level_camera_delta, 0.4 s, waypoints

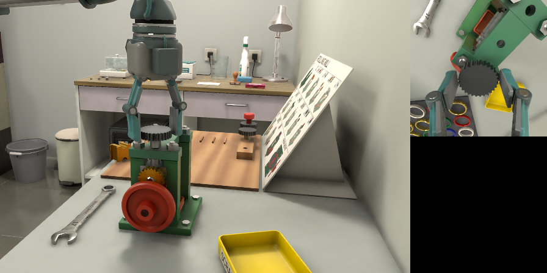R -73 160 582, 0 100 0, 85 0 52, 57. Base. Camera 336, 1 28 96, 100 -3 0

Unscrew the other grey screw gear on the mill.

R500500500500614500500
